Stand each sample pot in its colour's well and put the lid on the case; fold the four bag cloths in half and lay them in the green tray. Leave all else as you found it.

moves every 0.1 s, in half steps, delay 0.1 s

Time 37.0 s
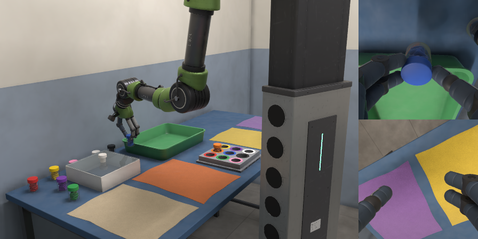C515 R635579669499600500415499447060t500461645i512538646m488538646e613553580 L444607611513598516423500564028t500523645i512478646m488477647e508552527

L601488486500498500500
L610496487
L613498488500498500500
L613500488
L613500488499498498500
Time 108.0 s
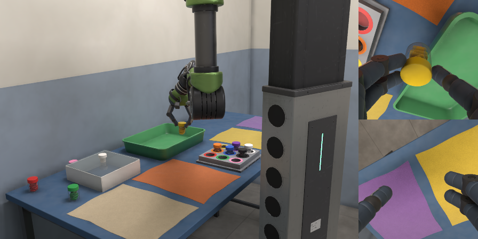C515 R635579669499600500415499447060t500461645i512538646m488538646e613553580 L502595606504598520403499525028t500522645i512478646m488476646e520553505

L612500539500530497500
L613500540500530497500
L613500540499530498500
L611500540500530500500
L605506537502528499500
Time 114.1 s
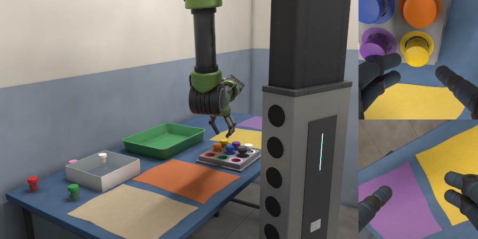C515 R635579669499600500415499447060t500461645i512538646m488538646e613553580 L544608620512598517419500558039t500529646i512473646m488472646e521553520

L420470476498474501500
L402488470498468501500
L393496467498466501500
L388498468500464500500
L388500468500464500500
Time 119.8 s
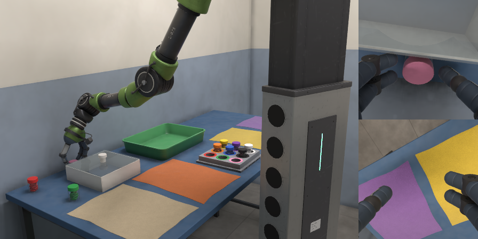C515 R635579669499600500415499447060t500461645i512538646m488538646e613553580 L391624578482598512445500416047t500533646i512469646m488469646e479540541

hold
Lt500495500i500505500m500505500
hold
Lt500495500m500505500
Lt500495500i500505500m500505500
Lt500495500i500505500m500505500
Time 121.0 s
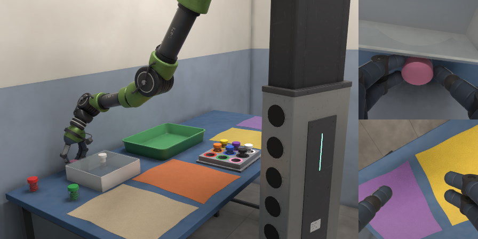C515 R635579669499600500415499447060t500461645i512538646m488538646e613553580 L391624578482598512445500416030t500524645i512478647m488477647e479540541

Lt500492498m500506498
hold
Lm500506498
Lm500507498
hold
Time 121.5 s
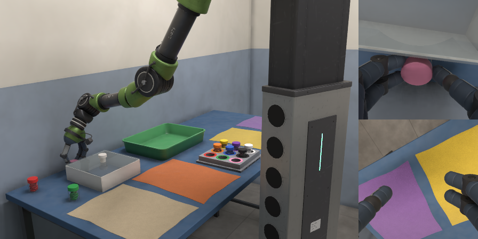C515 R635579669499600500415499447060t500461645i512538646m488538646e613553580 L391624578482598512445500416028t500523645i512478646m488477646e479540541

Lt500492498i500506499
Li500506498
hold
Lt500491497
Lm500508498
hold
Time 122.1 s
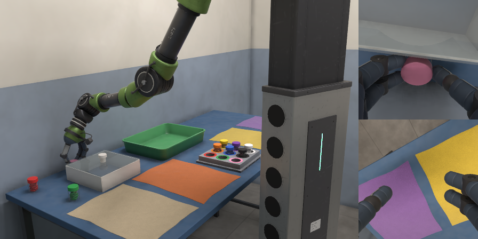C515 R635579669499600500415499447060t500461645i512538646m488538646e613553580 L391624578482598512445500416028t500523645i512478646m488477646e479540541

L502496499i500507498
L500480500
L500460500
L497432500i500508498
L500412500t500490498m500509498
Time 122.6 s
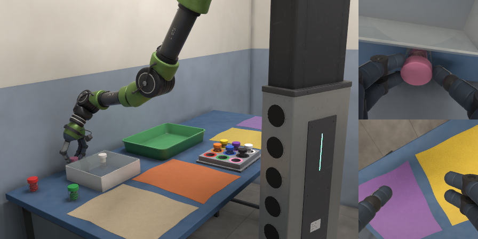C515 R635579669499600500415499447060t500461645i512538646m488538646e613553580 L391617578482598512445500416028t500522645i512478646m488477646e480542540

L503400500t500490497
L513406500500504500500
L538428500500512500500
L568456500499520498500
L592478501499528498500
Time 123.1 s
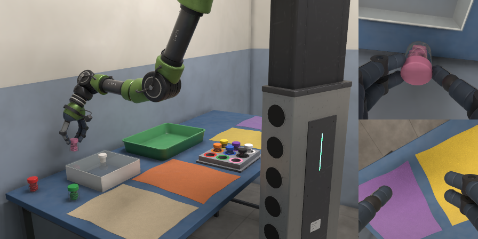C515 R635579669500600500415499447060t500461645i512538646m488538646e613553580 L395600578482598512442500419028t500522645i512478646m488477647e485544538

L607490500500532500500
L614498499500534500500
L616500498500534500500
L616500498500534500500
L614500499502534499500
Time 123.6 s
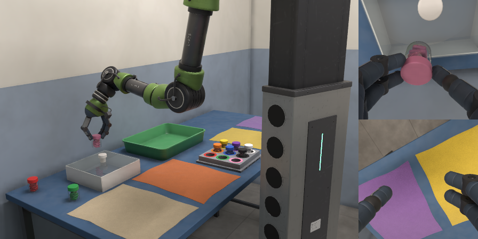C515 R635579669499600500415499447060t500461645i512538646m488538646e613553580 L421598578486598516422499437028t500522645i512478646m488477647e507552525

L614500499502534499500
L614500499502534499500
L616500498500534500500
L614500499499534498500
L615500501499534498500
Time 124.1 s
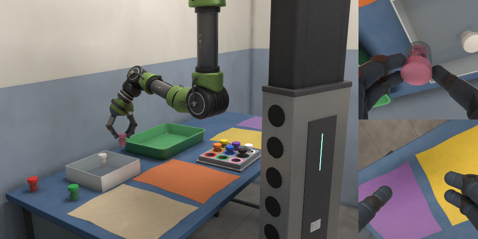C515 R635579669499600500415499447060t500461645i512538646m488538646e613553580 L446597579491598519409499459028t500522645i512478646m488477647e523553510

L615500501502532499500
L614500499502534499500
L614500499502534499500
L614502499500534497500
L614502499500534497500
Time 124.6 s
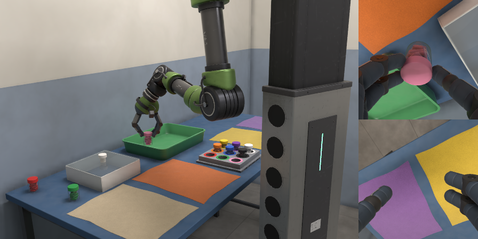C515 R635579669499600500415499447060t500461645i512538646m488538646e613553580 L469597579495598520402499481028t500522645i512478646m488477647e529551497

L614500499500534497500
L614500499502534499500
L615500501502534499500
L615502501502534499500
L615502501500534497500
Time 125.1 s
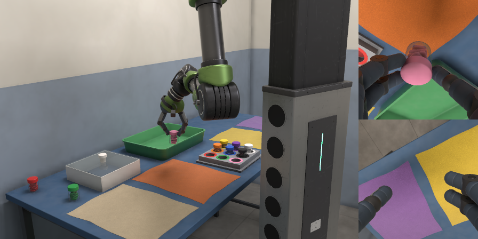C515 R635579669499600500415499447060t500461645i512538646m488538646e613553580 L494596579500598521400499507028t500522645i512478646m488477647e525547482

L615502501500534497500
L614500502499534498500
L614500502499534498500
L615500501499534498500
L615502501500534497500
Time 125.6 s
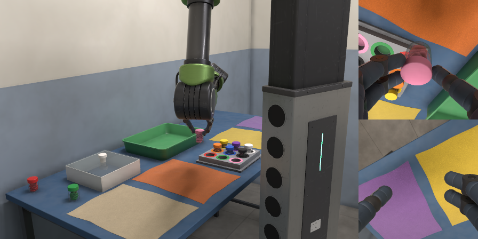C515 R635579669499600500415499447060t500461645i512538646m488538646e613553580 L522596579506598520406499534028t500522645i512478646m488477647e507546481

L616502502500534497500
L614504502500532497500
L608510501499530498500
L595522501499526498500
L570546501499518498500t500491498m500510497
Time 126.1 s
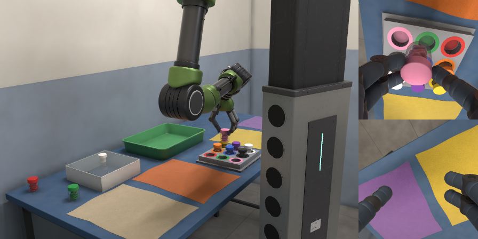C515 R635579669499600500415499447060t500461645i512538646m488538646e613553580 L546597579511598517417499555028t500522645i512478646m488477647e501549493

L544564501
L524572499
L514568499500502497500
L509554498
L504540499
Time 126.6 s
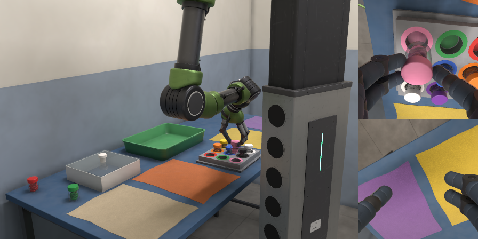C515 R635579669499600500415499447060t500461645i512538646m488538646e613553580 L552611579512598517419500559028t500523645i512478646m488478646e502550496

L503522500500500500500
hold
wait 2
L499504498
L500506497
L500510497
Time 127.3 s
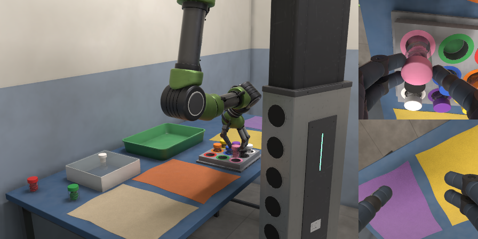C515 R635579669499600500415499447060t500461645i512538646m488538646e613553580 L553613580512598517419500559028t500523645i512478646m488478646e502550497

L500512497
L500514497
L499514498
L500514500
L500514500
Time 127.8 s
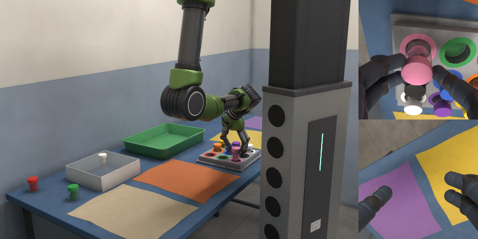C515 R635579669499600500415499447060t500461645i512538646m488538646e613553580 L552616579512598517419500559028t500523645i512478646m488478646e502550497

L500514500
L500514497
L502514499
L502514499
L500514500
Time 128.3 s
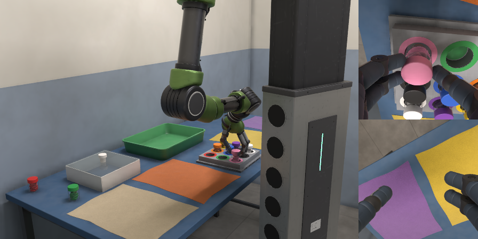C515 R635579669499600500415499447060t500461645i512538646m488538646e613553580 L553618579512598517419500559028t500523645i512478646m488478646e502550497

L499514498
L499514498
L500512500
L500508500
L500506500
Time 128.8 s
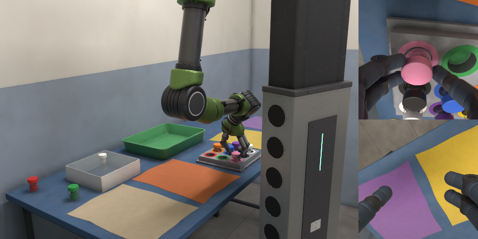C515 R635579669499600500415499447060t500461645i512538646m488538646e613553580 L552621579512598517419500559028t500523646i512478646m488478646e503550497

hold
hold
L500502500
hold
hold
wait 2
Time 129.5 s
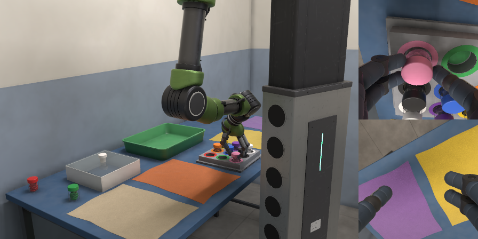C515 R635579669499600500415499447060t500461645i512538646m488538646e613553580 L552621579512598517419500559028t500524646i512478646m488478646e503550497

hold
L500502497t500495499i500504499m500504499
Lt500499500i500501500m500501500
Lt500501500i500498500m500498500
Lt500503500i500497500m500497500
Lt500504500i500496500m500496500
Li500496500m500496500
L500502500t500503500m500498500
Lm500499500
hold
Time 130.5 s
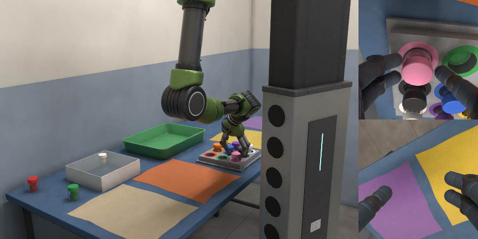C515 R635579669499600500415499447060t500461645i512538646m488538646e613553580 L552621579512598517419500559039t500529646i512473646m488473646e503550497

hold
Li500499500
Lm500499500
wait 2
L500484500
L500466500
L499442498
L490428497500498500500
L468434498500488500500
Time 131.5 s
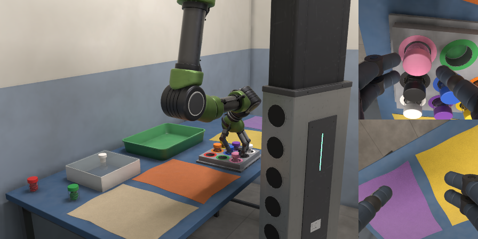C515 R635579669499600500415499447060t500461645i512538646m488538646e613553580 L552616579512598517419500559040t500529646i512472646m488472646e502550497

L442450497500480500500
L416472497500470500500
L399486495501464502500
L391496494501462502500
L388498494500460503500
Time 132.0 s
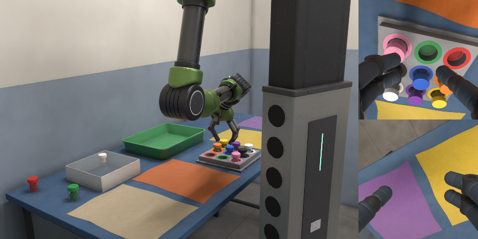C515 R635579669499600500415499447060t500461645i512538646m488538646e613553580 L537605579509598519410500543040t500529646i512472646m488472646e502548487

L388500497500460503500
L388498497500460503500
L388498497501460502500
L388498497501460502500
L385500496501460502500
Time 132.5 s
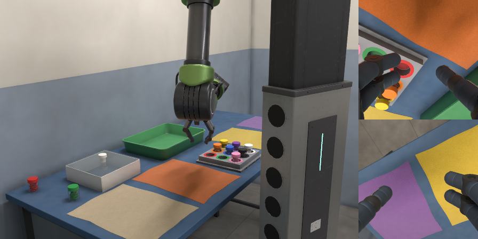C515 R635579669499600500415499447060t500461645i512538646m488538646e613553580 L514605578504598520401500517040t500529646i512472646m488472646e511546480

L385500496500460503500
L385500496500460503500
L386498498500460503500
L386498498500460503500
L387498495500460503500
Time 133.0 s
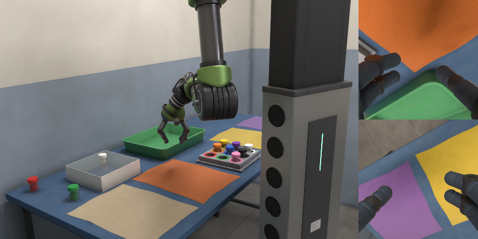C515 R635579669499600500415499447060t500461645i512538646m488538646e613553580 L487604578497598521401500484040t500529646i512472646m488472646e527549487

L391500484500464503500
L397500469500468503500
L406502452498474501500
L412502434498480501500
L418502425500484503500
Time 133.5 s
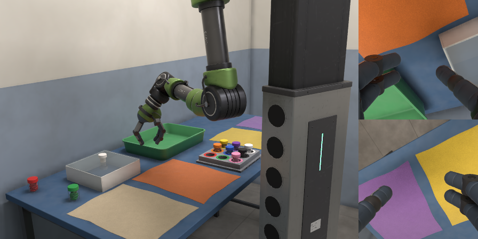C515 R635579669499600500415499447060t500461645i512538646m488538646e613553580 L464603572492598519408500460040t500529646i512472646m488472646e532551496

L420502421500484503500
L418500419500484503500
L418502419498484501500
L418502419498486501500
L420502418498486501500
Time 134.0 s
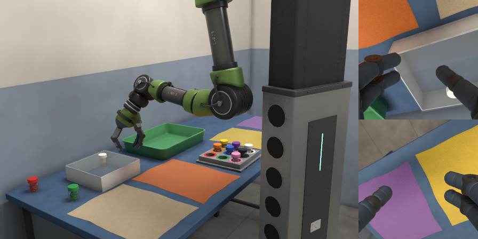C515 R635579669499600500415499447060t500461645i512538646m488538646e613553580 L446603554490598518414500450040t500529646i512472646m488472646e537551503

L418502419498486501500
L420502418498484501500
L418502419498484501500
L420502418498484501500
L420502421498486501500
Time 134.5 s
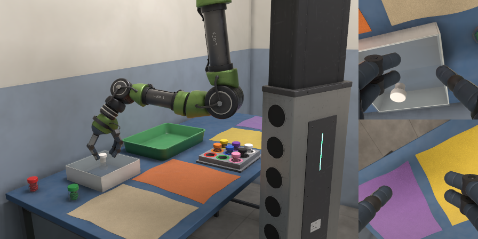C515 R635579669499600500415499447060t500461645i512538646m488538646e613553580 L430603538488598517419500441040t500529646i512472646m488472646e532553510

L422506424498486501500
L429522436498490501500
L440536450498492501500
L454548468
L463550479
